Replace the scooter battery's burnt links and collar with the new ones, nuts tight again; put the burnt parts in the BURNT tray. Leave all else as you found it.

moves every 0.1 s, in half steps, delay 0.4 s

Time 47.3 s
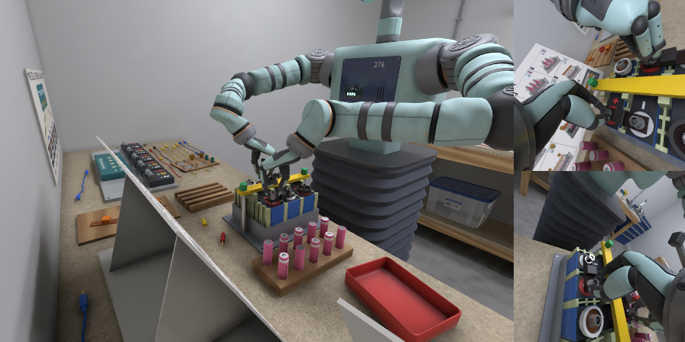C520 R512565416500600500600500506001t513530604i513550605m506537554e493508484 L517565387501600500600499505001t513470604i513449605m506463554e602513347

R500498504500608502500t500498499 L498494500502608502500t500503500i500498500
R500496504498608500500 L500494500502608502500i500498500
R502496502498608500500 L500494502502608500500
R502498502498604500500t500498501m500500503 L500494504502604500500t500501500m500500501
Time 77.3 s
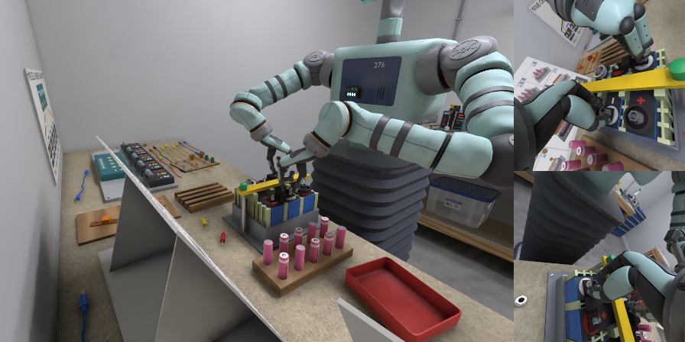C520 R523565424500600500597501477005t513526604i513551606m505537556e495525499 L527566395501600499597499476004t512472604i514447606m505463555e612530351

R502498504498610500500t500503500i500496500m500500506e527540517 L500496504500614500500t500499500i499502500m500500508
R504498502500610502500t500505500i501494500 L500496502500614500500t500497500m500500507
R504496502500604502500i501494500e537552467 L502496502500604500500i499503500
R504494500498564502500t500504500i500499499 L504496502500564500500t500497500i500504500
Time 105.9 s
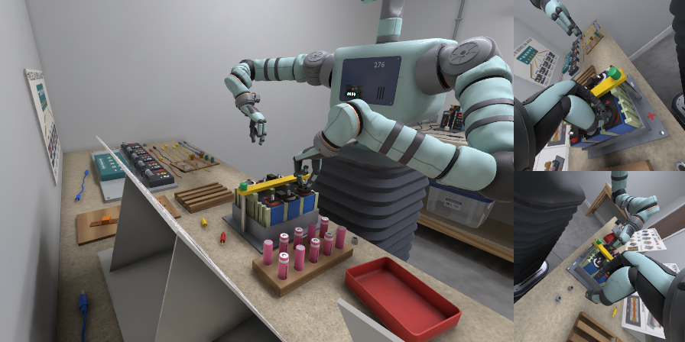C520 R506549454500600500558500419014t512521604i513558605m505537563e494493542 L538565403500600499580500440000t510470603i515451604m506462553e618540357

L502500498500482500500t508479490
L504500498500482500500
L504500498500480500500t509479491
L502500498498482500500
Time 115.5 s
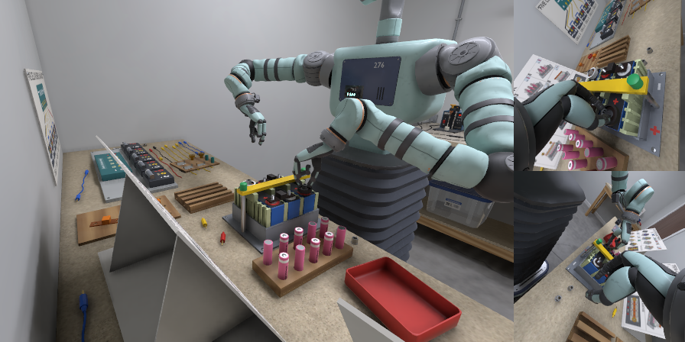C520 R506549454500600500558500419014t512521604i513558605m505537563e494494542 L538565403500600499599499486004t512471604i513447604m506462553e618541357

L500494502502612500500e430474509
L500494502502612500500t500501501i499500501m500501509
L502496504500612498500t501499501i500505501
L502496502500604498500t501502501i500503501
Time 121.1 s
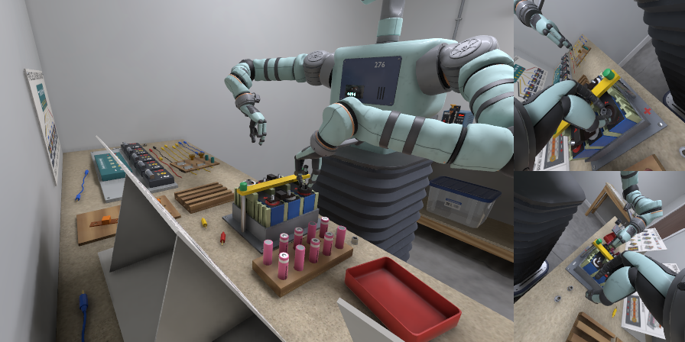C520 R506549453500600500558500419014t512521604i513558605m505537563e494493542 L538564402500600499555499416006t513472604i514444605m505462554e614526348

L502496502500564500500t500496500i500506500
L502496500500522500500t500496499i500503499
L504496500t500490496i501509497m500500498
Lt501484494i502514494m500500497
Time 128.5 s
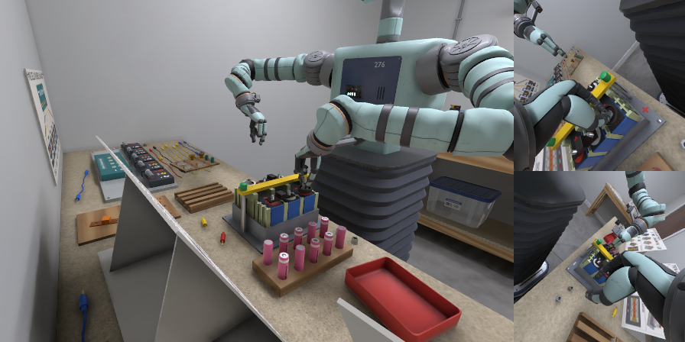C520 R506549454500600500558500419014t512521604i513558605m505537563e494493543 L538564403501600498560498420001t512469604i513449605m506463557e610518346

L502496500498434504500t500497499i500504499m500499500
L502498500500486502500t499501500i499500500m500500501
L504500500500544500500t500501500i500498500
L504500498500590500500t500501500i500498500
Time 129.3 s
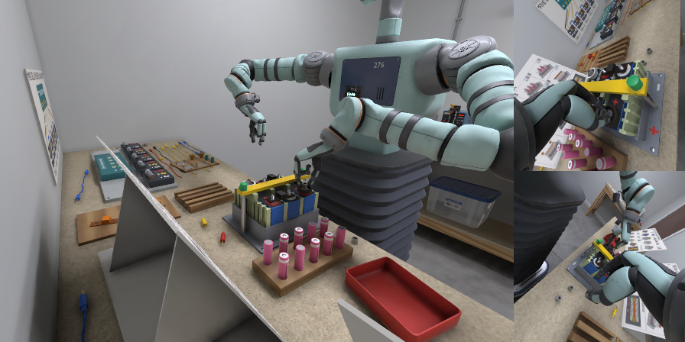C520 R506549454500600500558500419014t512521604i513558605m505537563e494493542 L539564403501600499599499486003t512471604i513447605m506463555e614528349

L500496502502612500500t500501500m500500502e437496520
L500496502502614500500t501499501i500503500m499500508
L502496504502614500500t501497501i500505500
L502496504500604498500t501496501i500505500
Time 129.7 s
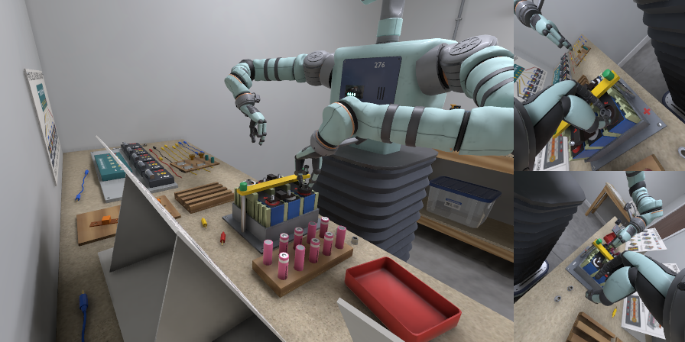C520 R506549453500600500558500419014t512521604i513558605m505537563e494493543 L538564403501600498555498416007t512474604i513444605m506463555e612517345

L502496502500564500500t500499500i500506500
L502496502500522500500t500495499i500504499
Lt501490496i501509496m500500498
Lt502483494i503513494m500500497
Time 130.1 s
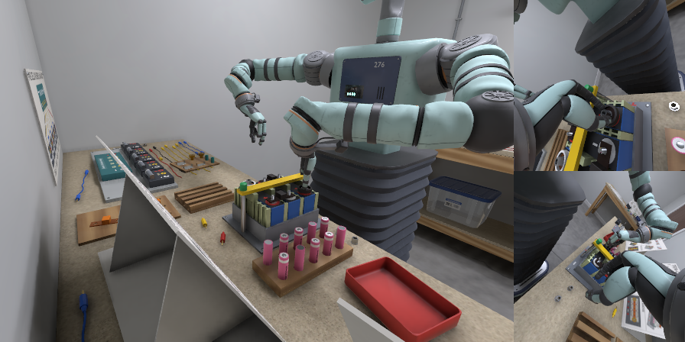C520 R506549454500600500558500419014t512521604i513558605m505537563e494493543 L538564403500600500473500404005t512473605i513447606m505463562e597515350

Lt502483493
Lt502483494i502513495m500500497
hold
L504496500500476500500i501514495m500500497
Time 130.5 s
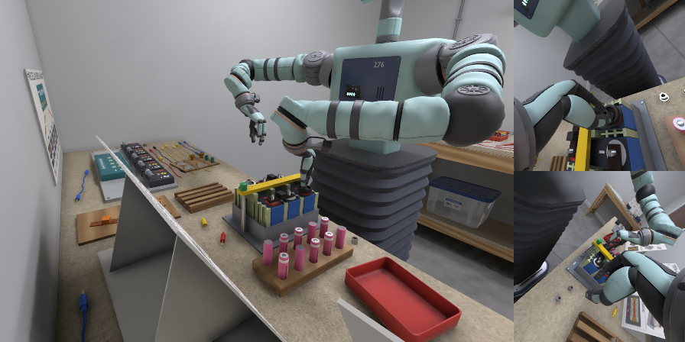C520 R506549454500600500558500419014t512521604i513558605m505537563e494493543 L538564403500600500455500410002t512472605i513451605m505463562e591514354

L502498498500430500500
L502498498500398500500
L504498496500388502500t503484494m500500498
L502498496500386502500
L502498498500388502500e561504480
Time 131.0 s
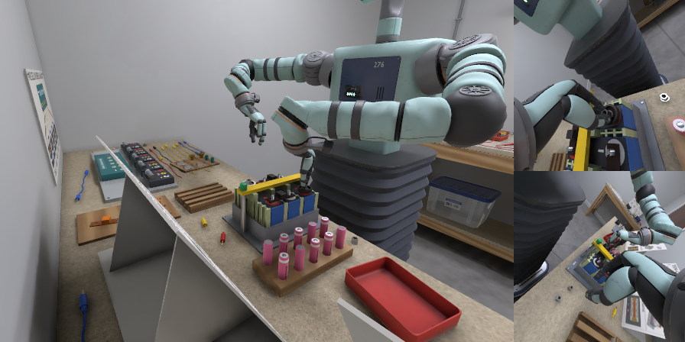C520 R506549454500600500558500419014t512521604i513558605m505537563e494493543 L538564403500600500462500407001t512471604i513451605m505463558e592514353

L502498498500388500500i503515494m500500498
L504498500500388500500e528530505
L504498500500388502500
L504498500498388502500t502486495i502516494m500499498
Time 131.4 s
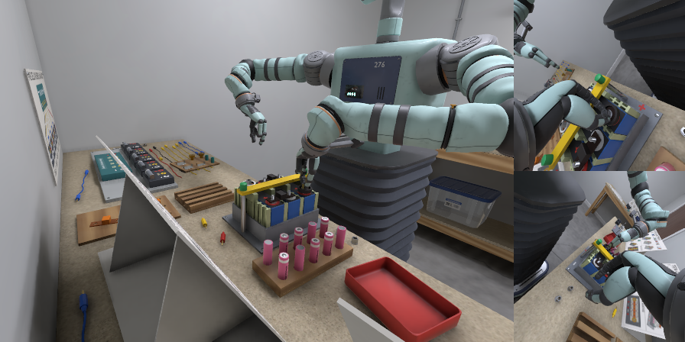C520 R506549454500600500558500419014t512521604i513558605m505537563e494493543 L538564403501600499543499410001t512470604i513450605m505463556e609516345

L502498500498412502500t501493498i500508497m500500499
L502498500498460502500t501500500i499500500m500500501
L502498500498518500500t500501500i500499500
L502500498498572498500t500501500i500498500
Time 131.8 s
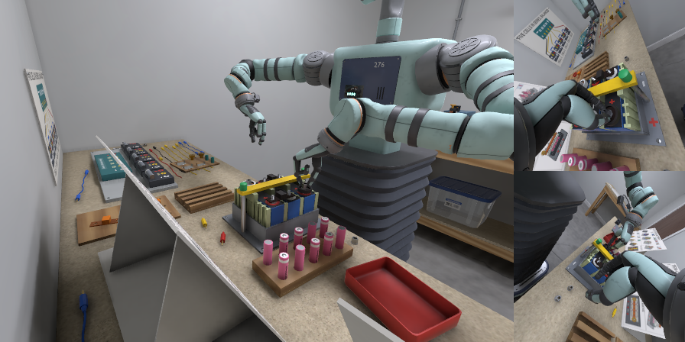C520 R506549454500600500558500419014t512521604i513558605m505537563e494493543 L538564403501600500596499473001t512470604i514450605m505463554e615521346

L504500498500602500500t500501500i500498500
L502498498502612500500t500502500i500497500e503446476
L500496498502612500500t500503500i501497500
L500496500502612500500
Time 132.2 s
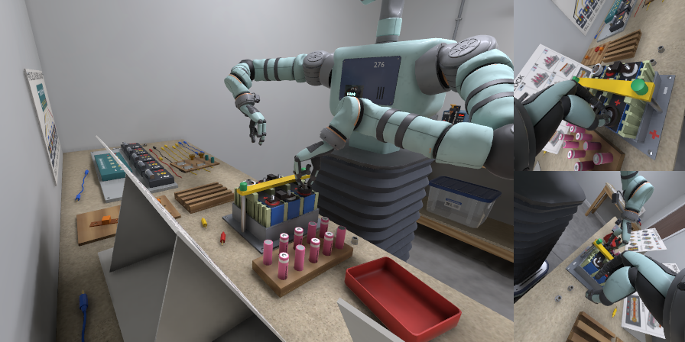C520 R506549454500600500558500419014t512521604i513558605m505537563e494493542 L538564403500600500600500504003t512472604i513449605m505463554e612526349

L500494502502612500500e445494516
L500496504502614500500t500502500i499500500m500501503
L500496504502614500500t501495500i499505500m500501508
L502496502500612500500
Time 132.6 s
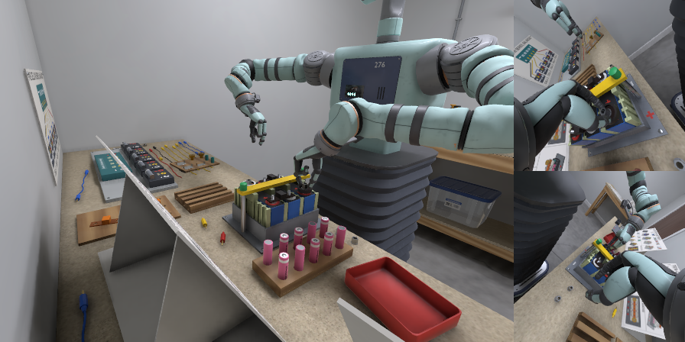C520 R506549453500600500558500419014t512521604i513558605m505537563e494493543 L538565402501600499579499438006t512473604i513445606m505462555e613515344

L502496502500586500500i500506500
L502496502500540498500t500499500i500502500
Lt500494498i501507497m500500499
L504496500500502500500t501488496i502513495m500500497
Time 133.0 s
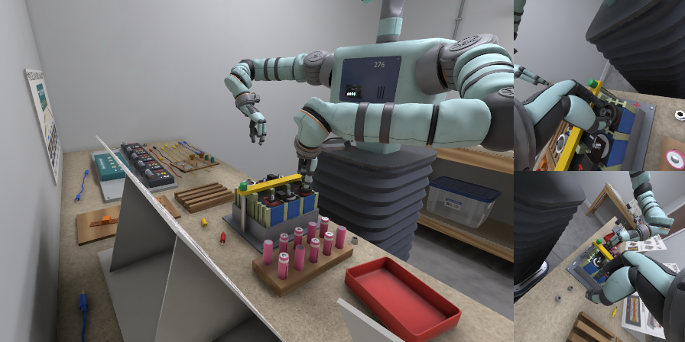C520 R506549454500600500558500419014t512521604i513558605m505537563e494493543 L538564403500600500494500400008t512475604i513445606m505464558e599514349

L504496500500476500500t501484494i502515494
L504496500498430500500t502485494m500500497
L504496498498398500500t502484494i502514495m500500497
L504496498500388502500
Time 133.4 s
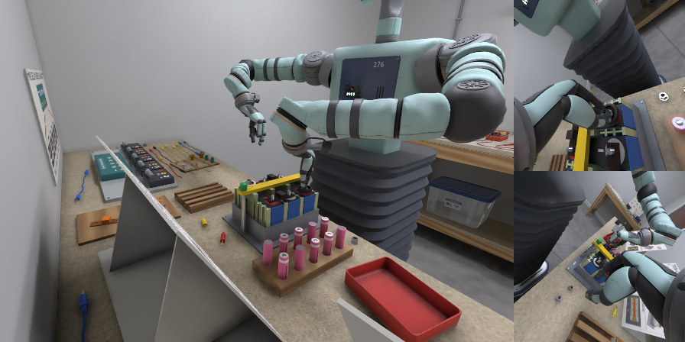C520 R506549454500600500558500419014t512521604i513558605m505537563e494493543 L538564403500600500456500410003t513472605i513449606m505464562e590512353

L504496498500388502500m500500497
L502498498500388502500i503515494e559498478
L502498500500388502500
L504496500500388502500t503486495m500500498e528530503
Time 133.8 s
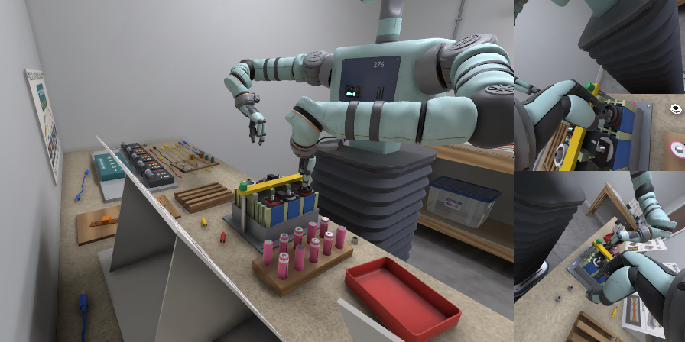C520 R506549454500600500558500419014t512521604i513558605m505537563e494493543 L538564403501600499501499400001t512470604i513450605m505463559e600513348

L502496500500388502500
L502498500500386502500
L502496500500412504500t501493498i500508498
L502496500498460504500t499500500i500499500m500500501
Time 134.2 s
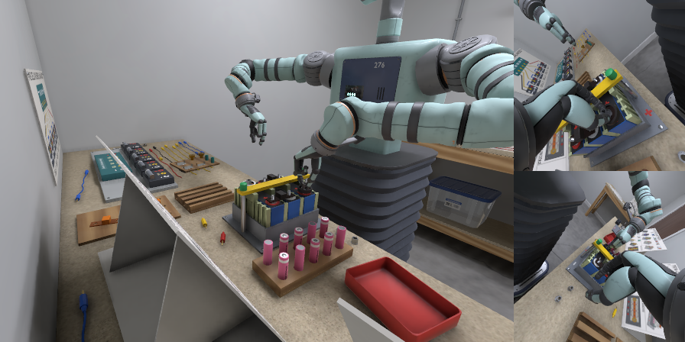C520 R506549454500600500558500419014t512521604i513558605m505537563e494494543 L538564403501600499569498427001t512469604i514449605m505463556e612513343

L502498500498516500500t499500500
L502498500498572498500t500501500i500498500
L502498498500602498500t500501500i500498500
L502498496500612500500t500502500i500497500
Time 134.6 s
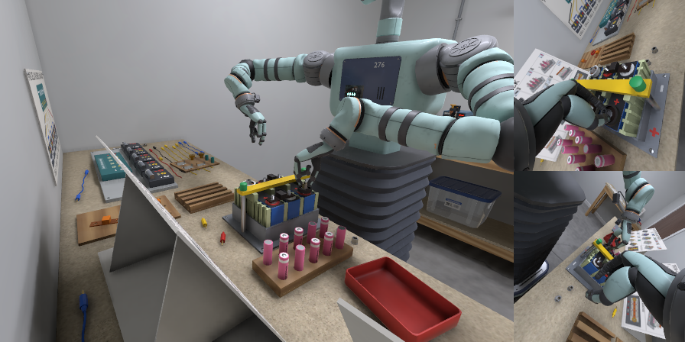C520 R506549454500600500558500419014t512521604i513558605m505537563e494493542 L538564403500600501600500508001t512470604i514450605m505463554e611524348

L500496498502612502500t500503500i500497500e482456491
L500496500502612500500
L500496502502612500500
L500496502502612500500t501502500i500501500m500500503
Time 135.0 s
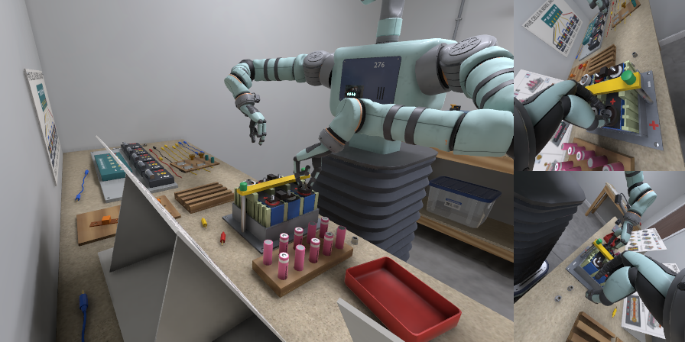C520 R506549454500600500558500419014t512521604i513558605m505537563e494493542 L538564403501600499594498466004t511472604i514447606m505463555e614517344

L500496504502614500500t502495500i499505500m500500507
L502494504500614500500
L502494502500588500500t501495500i499505500
L502496502500540498500t500498499i500503499
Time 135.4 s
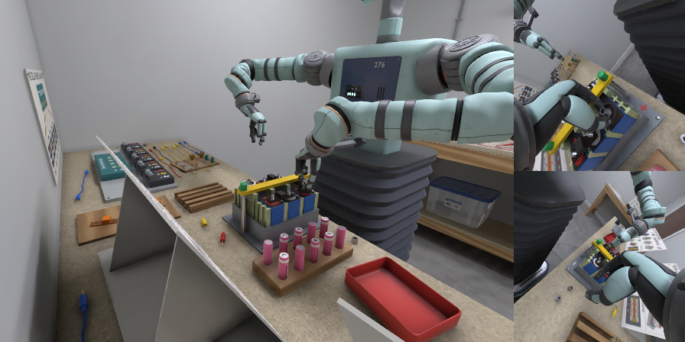C520 R506549454500600500558500419014t512521604i513558605m505537563e494493543 L538565402500600499536499407008t511475604i514444606m505463555e606511344

Lt500493497i501509497m500500499
L506498500500502500500t501487495i502514495m500500497
L504498498500476500500t501484494i502515494
L502496498498430500500t502485495m500500497
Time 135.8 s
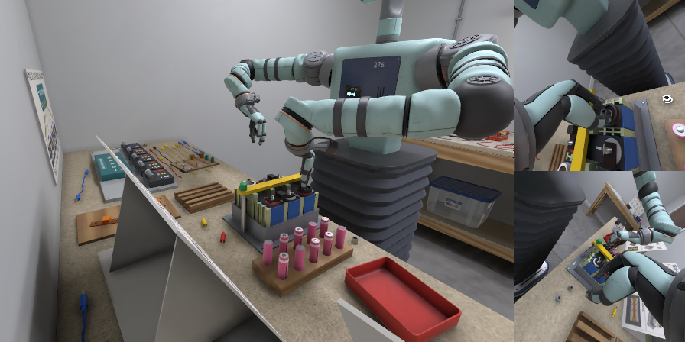C520 R506549454500600500558500419014t512521604i513558605m505537563e494493543 L538564403500600500460500408004t513472605i513447606m505463562e591510352

L504496498498398500500t503485495m500500497
L504498498500388502500
L504498498500386502500m500500497
L504498498500386502500e559496478
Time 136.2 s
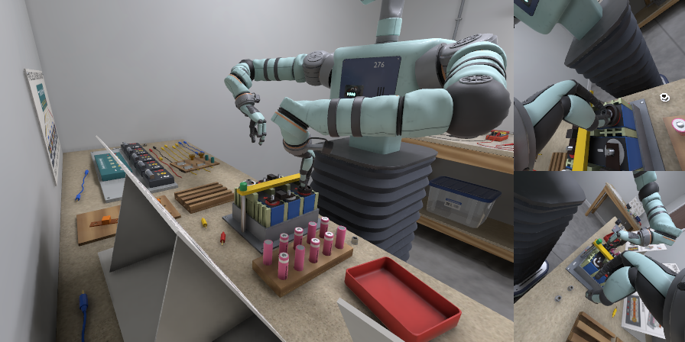C520 R506549454500600500558500419014t512521604i513558605m505537563e494493543 L538564403500600500463500407001t512471604i513450605m505463560e591510352

L504496500500388502500
L504496500502388502500i503515494m500500498
L502498500500388502500e509552514
L502498500500386502500
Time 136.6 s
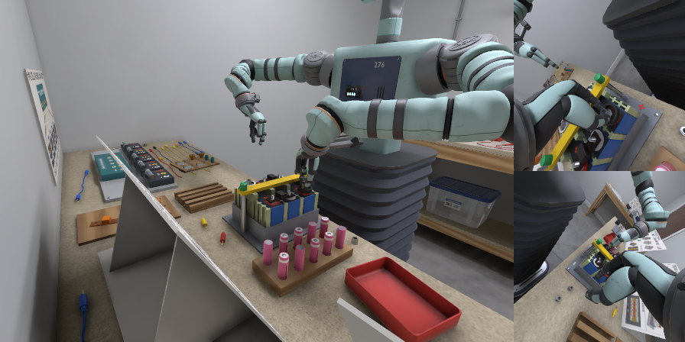C520 R506549454500600500558500419014t512521604i513558605m505537563e494493543 L538564403501600498542498409001t512470604i513449605m505463557e607510344

L502494500500410504500t501493498i500508498
L502496500498458504500t500499500i499500500m500500501
L502498500498516502500t500501500i499499500
L502498500498572500500t500501500i500498500
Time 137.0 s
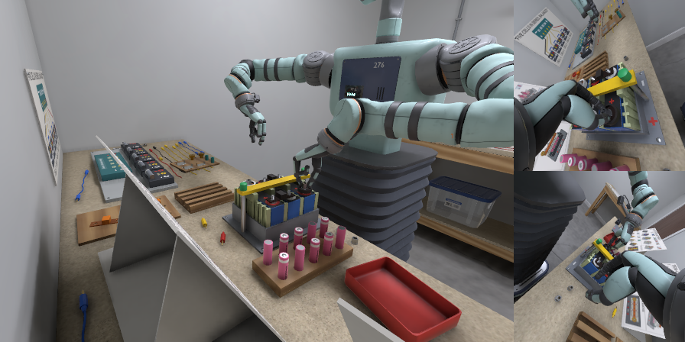C520 R506549454500600500558500419014t512521604i513558605m505537563e494493543 L538564403502600499596498472001t512469604i514449605m505463554e612515344

L502498500500604500500t500502500i500498500
L502498498502612500500t500502500i500497500
L500496498502612500500e482452491
L498494500502612500500
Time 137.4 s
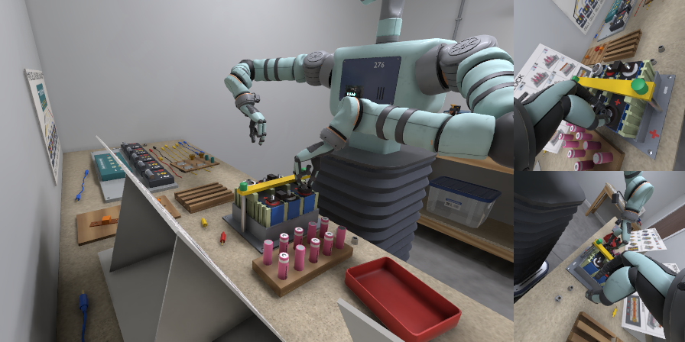C520 R506549454500600500558500419014t512521604i513558605m505537563e494493542 L538564403500600500600500504003t512471604i513448605m505463555e610520347

L498494502502612500500
L500494504502612500500t500502500m500500502
L502496504502614500500t501496500i500505500m500501507
L502496502502612500500
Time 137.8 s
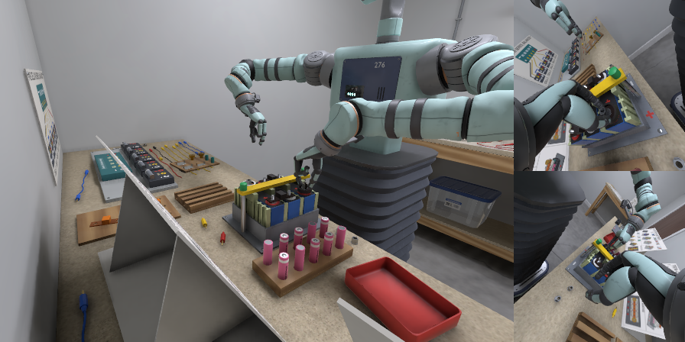C520 R506549453500600500558500419014t512521604i513558605m505537563e494493543 L538565402501600499572498430007t512473604i513444605m505463555e611509342

L502496502500586500500i500505500
L502496502500542500500t500499500i500502500
Lt500494498i501507498m500499500
Lt501487495i502512495m500500498
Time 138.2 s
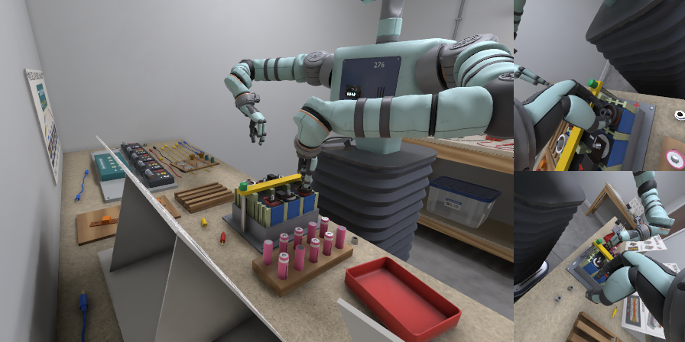C520 R506549454500600500558500419014t512521604i513558605m505537563e494493543 L538564403500600499493499400007t512474604i513445605m506463557e598509348

Lt502484494i503515494m500500497
Li502513495
L502496500498494500500t502484494i502514495m500500497
L502496500498460500500
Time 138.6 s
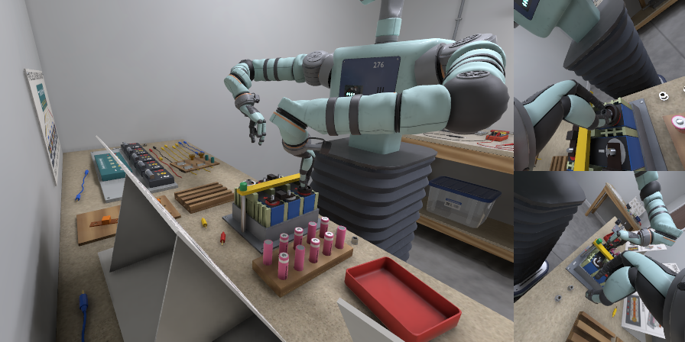C520 R506549454500600500558500419014t512521604i513558605m505537563e494493543 L538564403500600500455500411003t513472605i513449606m506464562e589508352

L504496498500422500500m500500497
L504496498500408502500
L504498498500406502500
L504498498500404502500m500500498
